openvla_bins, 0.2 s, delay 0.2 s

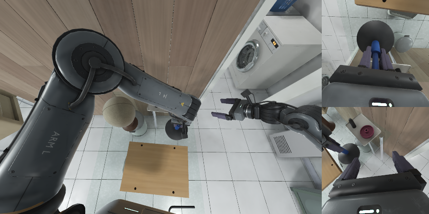R 315 3 582, -54 -10 84, 64 -69 33, 94. L 103 104 632, 0 43 90, -99 -14 7, 27. Base. Head 12 64. Camera 715, 0 -43 -90

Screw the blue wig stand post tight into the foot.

128 128 128 128 128 128 255 128 128 128 128 128 128 102 128 128 128 128 128
